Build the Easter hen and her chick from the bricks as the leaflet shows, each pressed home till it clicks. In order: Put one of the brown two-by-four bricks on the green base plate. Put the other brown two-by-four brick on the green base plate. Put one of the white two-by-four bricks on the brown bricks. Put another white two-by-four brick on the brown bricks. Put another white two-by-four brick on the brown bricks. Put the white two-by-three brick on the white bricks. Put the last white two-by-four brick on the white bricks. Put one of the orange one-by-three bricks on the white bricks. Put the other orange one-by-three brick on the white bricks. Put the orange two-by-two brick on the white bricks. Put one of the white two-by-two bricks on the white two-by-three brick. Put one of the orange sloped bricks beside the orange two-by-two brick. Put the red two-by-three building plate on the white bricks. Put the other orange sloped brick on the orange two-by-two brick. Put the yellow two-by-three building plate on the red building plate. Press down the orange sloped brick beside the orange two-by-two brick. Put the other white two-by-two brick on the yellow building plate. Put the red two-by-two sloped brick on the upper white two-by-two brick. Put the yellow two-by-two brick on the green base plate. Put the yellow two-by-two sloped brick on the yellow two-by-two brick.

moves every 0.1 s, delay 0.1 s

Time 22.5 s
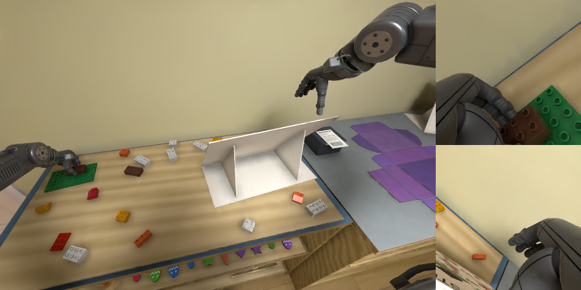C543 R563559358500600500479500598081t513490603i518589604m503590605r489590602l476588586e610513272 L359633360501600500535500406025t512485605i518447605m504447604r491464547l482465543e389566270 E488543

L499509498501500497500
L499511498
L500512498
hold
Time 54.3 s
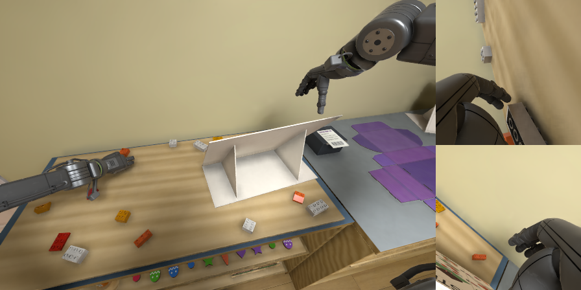C543 R563559358500600500479500598081t513490603i518589604m503590605r489590602l476588586e611513272 L403633362459571557419500442078t512506605i520416605m506416606r492466555l482467550e384562263 E488543

hold
hold
L500500499
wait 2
L500501499t500498500i500504501m500502500
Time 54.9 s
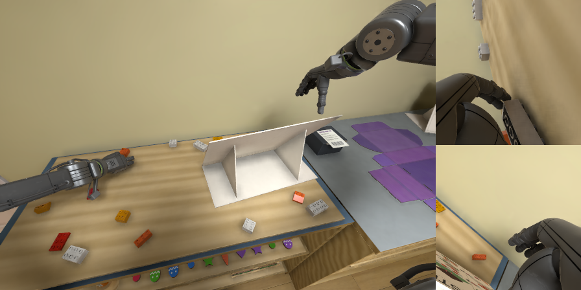C543 R563558358500600500479500598081t513490603i518589604m503590605r489590602l476588586e611513272 L402633363459571557419500442077t512506605i520416605m506416606r492466555l482467550e384563263 E488543

L500502499t500496500i500506501m500504500
L500502499t500496500i500505500m500504500
Lt500496500i500503500m500504500
Lt500496500i500503500m500504500
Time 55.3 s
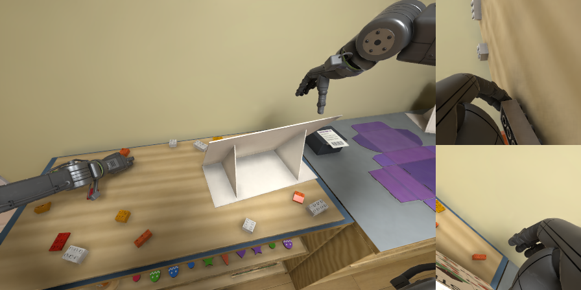C543 R563558358500600500479500598081t513490603i518589604m503590605r489590602l476588586e611513272 L402634363459571557419500442067t513501605i520422606m506420606r492466555l482467550e384563263 E488543

Li500504500m500504500
Lt500497500m500505500
Lt500501500i500498500m500505500
L500496499m500505500
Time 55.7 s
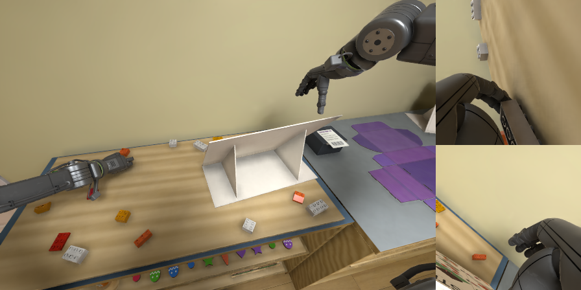C543 R563558358500600500479500598081t513490603i518589604m503590605r489590602l476588586e611513272 L402634363459571557419500442062t513499605i520424606m505425606r492466555l482467550e384563263 E488543

L500493499t500494500i500503500m500502499
L501489498498498499500t501480500i499510500m500506499r500500498l501500499
L502487497495495496500t501469497i499515499m500512498l501500498
L505486494490489491500t501469496i499515499m499515497r500500497
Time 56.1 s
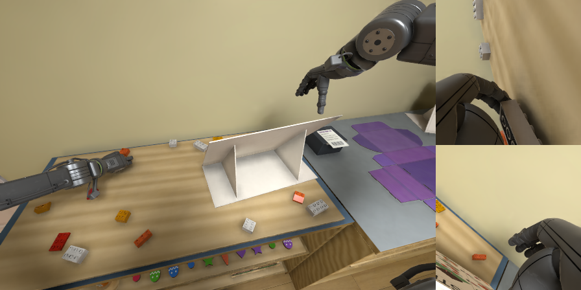C543 R563558358500600500479500598081t513490603i518589604m503590605r489590602l476588586e611513272 L403632362459572555420500440059t513497605i520426606m506425605r492466554l482467549e384560264 E488543

L506487491485484486500t501469495i499516499m499516497l501500498
L506488488480479481500r500500498l501500498e518451521
L506489486478475477500r500500498e519454519
L506490484478472473500r500500498l500500498e508476507
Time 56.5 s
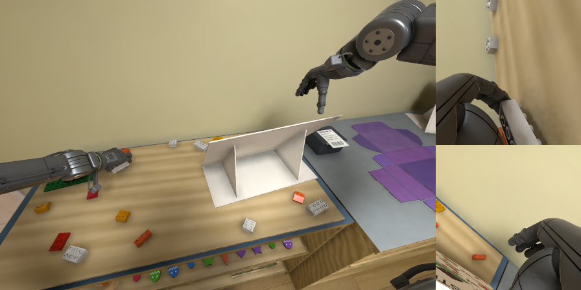C543 R563559358500600500479500598081t513490603i518589604m503590605r489590602l476588586e611513272 L405629359465588533433501426058t512496605i520426605m505426605r492466552l483467546e388547269 E488543

L507492482478470469500e494504493
L509495480480470465500t502470496r500500498l500500498e484526483
L508497479482470462500
L506498479486470461500
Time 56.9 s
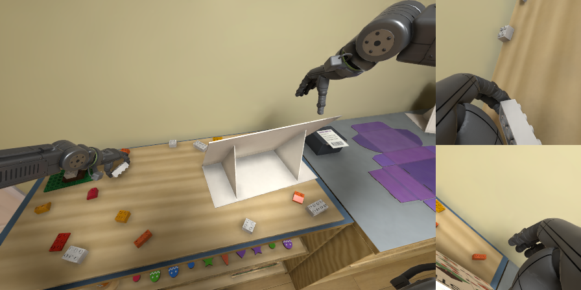C543 R563559358500600500479500598081t513490603i518589604m503590605r489590602l476588586e611513272 L408628353493600504462501408058t512496605i520426605m505426605r492467549l482467544e385550265 E488543

L505499479489470461500r500499498l500499499
L506501479493471462500
L505502480496473464500
L505504481499476467500
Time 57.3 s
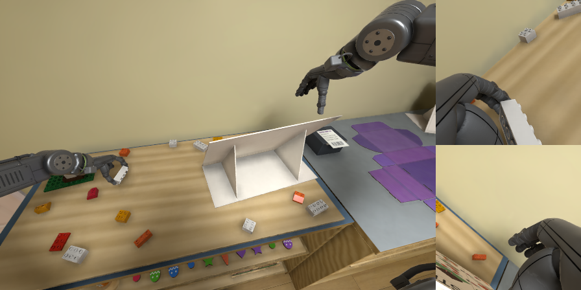C543 R563559358500600500479500598081t513490603i518589604m503590605r489590602l476588586e611513272 L411628346534594499494501400058t512496605i520426605m505426605r492466548l482466543e380556257 E488543

L504504482500478471500r499499499l500499500
L504505484502481475500
L504506486502483478500
L504506488503486482500
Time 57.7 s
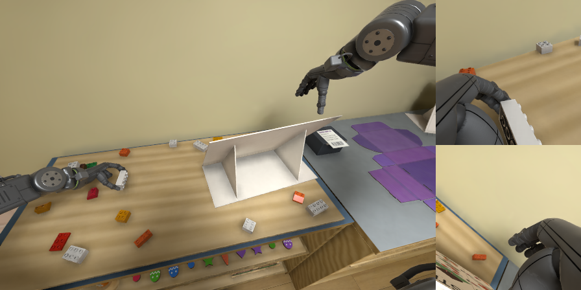C543 R563559358500600500479500598081t513490603i518589604m503590605r489590602l476588586e611513272 L413629342559580511517501401058t512496605i520426605m505426605r491465547l482465543e377562248 E488543

L503507490503489486500
L502509493502492490500
L502512495
L501513498501498497500
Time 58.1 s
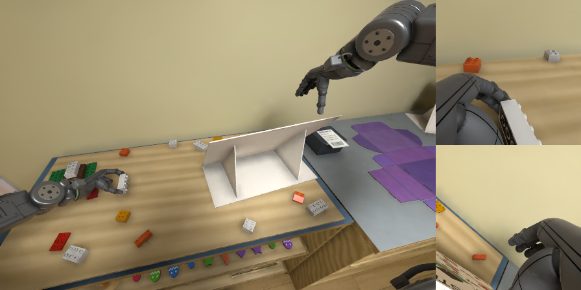C543 R563559358500600500479500598081t513490603i518589604m503590605r489590602l476588586e611513272 L414632340568571519527500404058t512496605i520426605m505426605r491465547l482465543e376567244 E488543

L501512498
L501509499
hold
L500502499
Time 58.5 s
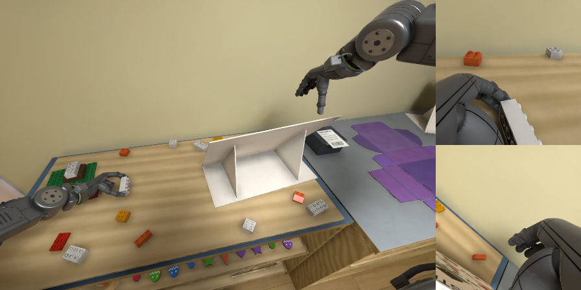C543 R563559358500600500479500598081t513490603i518589604m503590605r489590602l476588586e611513272 L414635340568570520527501404058t513496605i520426605m505426605r491465547l482465543e377571244 E488543

hold
hold
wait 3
Le501506498
Le501511494
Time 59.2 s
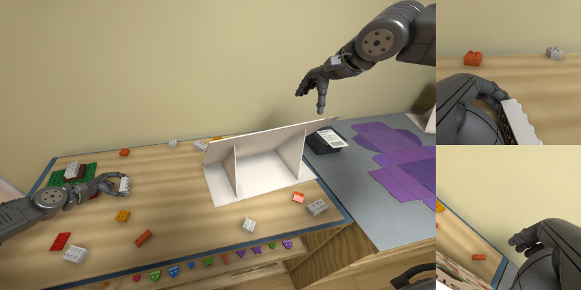C543 R563559358500600500479500598081t513490603i518589604m503590605r489590602l476588586e610513272 L414635340568570520527501404058t513496605i520426605m505426605r491465547l482465543e377571243 E488543

Le502517493
Le503520492
Le504522491
Le504519491
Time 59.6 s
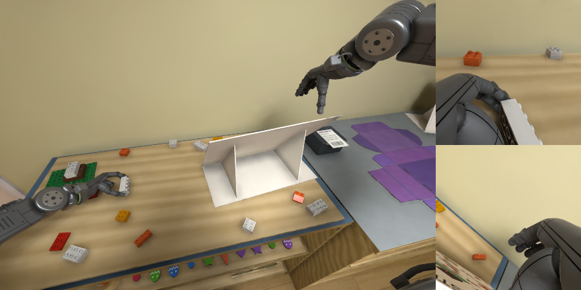C543 R563559358500600500479500598081t513490603i518589604m503590605r489590602l476588586e610513272 L414634340568570520527501404058t513496605i520426605m505426605r491465547l482465543e377576241 E488543

hold
hold
Lt500469496m500516498r500499500
hold
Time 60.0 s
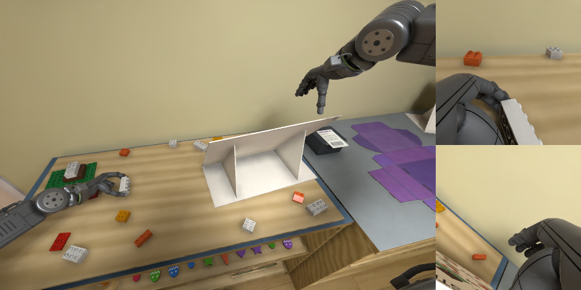C543 R563559358500600500479500598081t513490603i518589604m503590605r489590602l476588586e610513272 L414635340568570520527501404058t513496605i520426605m506426605r491464547l482465543e378579239 E488543

hold
L501502499499500502500t499480499i499510500m500510499
Lt500495500i500502500m500502500
L501502499500500501500t500501500i500499500m500499500
Lt500501500i500499500m499499500
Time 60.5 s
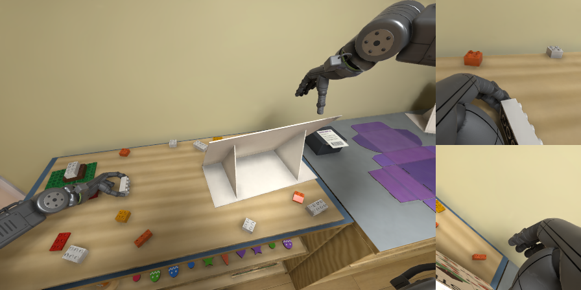C543 R563559358500600500479500598081t513490603i518589604m503590605r489590602l476588586e610513272 L414635340567571520528501404061t514498605i521425605m506425605r491464547l482465543e378579239 E488543

L501501499500500499500t500501500i500498500m499498500
L500499499t500502500i500498500m500498500
L500495499t499506500i500494500m500493500r500500501l500500501
L500491499t499511499i499489499m500488500l500501503
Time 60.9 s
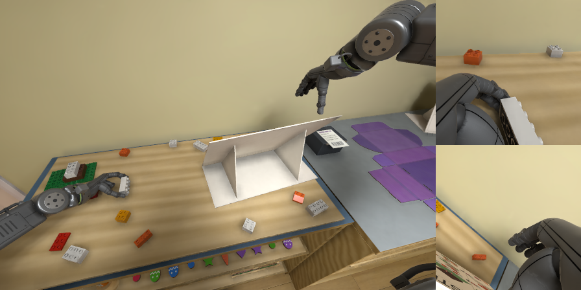C543 R563559358500600500479500598081t513490603i518589604m503590605r489590602l476588586e611513272 L414635339568571520527500404068t513501605i521421605m506421605r491464547l482465543e378579239 E488543

L501486500499500503500i499490499m500489500r500502505
L503482500498500507500r500501503l501502503
L505476500496501515500r500502504l501501503
L506471500494500523500l501501502
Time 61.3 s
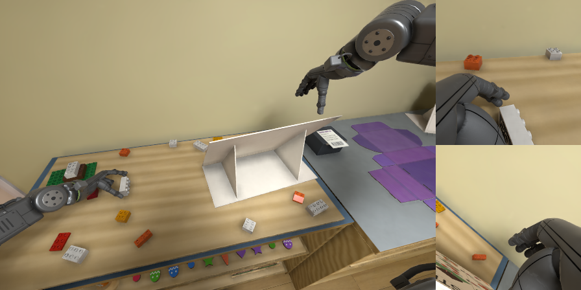C543 R563559358500600500479500598081t513490603i518589604m503590605r489590602l476588586e611513272 L415630340564575518527500404081t512510603i520411604m506410605r492466552l482467547e377575240 E488543

L506470500492500528500r500501503
L505473501492499529500l500500501
L503480501494499525500l500500501
L502488501496499519500r500499501l500500501
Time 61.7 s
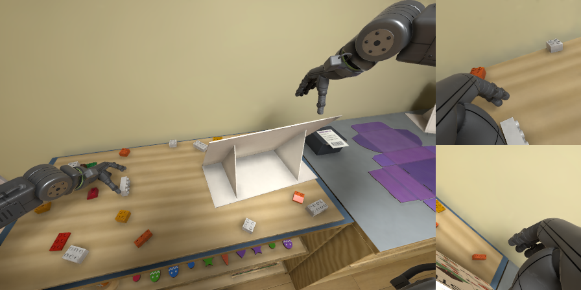C543 R563559358500600500479500598081t513490603i518589604m503590605r489590602l476588586e610513272 L416623339539591510527500404081t512510603i520411604m506410605r492467554l482468549e376570243 E488543

Ll500500501
hold
L500499499499500502500
hold
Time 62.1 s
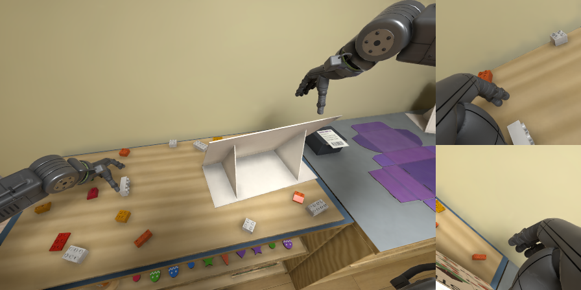C543 R563559358500600500479500598081t513490603i518589604m503590605r489590602l476588586e611513272 L416621340530595509527500404081t512510603i520411604m506410605r492466555l482468550e377569245 E488543

hold
hold
L502497500499500504500t500498501i500502501m500503500
L503495500498500508500t500497501m500502500
L507494501496500517500t500487503i500506502m500506501r500500499l500499499
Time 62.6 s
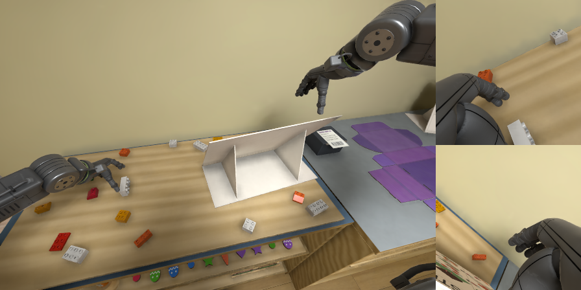C543 R563559358500600500479500598081t513490603i518589604m503590605r489590602l476588586e611513272 L416621340528596508527500404081t513509604i520412605m506412605r492466555l482468550e377569246 E488543

L509496501493500525500t500497501i500503501m500503500r500500501l501500500
L512499502491500533500t500491502i500504501m500504500r500500499
L513502503490500537500t500504499i500499499m500500499r500500501l500500501e523496548
L513504503491500536500t500497501i501500500m500502500r500500499e526489550
